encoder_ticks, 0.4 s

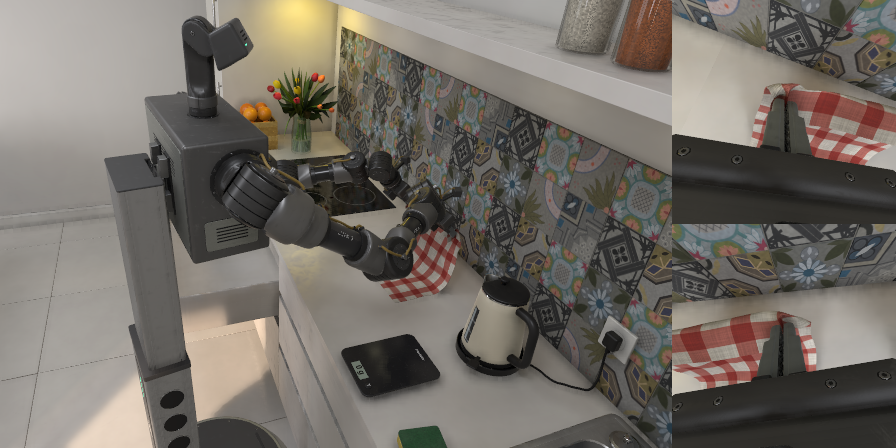R joints 52 7 -38 68 -33 -69 69, 760 -113 556, 67 -1 -74, -1 -100 0, 2. L joints 47 2 -31 70 -15 -72 45, 761 103 556, 67 -1 -74, 0 -100 0, 2. Torso joints 943. Base. Camera -237 -1069 1323, 45 74 -50, 87 -49 6
2635,2131,1613,2827,1671,1266,2831,2,2578,2075,1693,2844,1875,1230,2564,2,943,0,0,2048

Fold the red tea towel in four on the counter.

2616,2113,1653,2806,1633,1245,2826,0,2563,2059,1727,2827,1850,1201,2553,0,943,0,0,2048
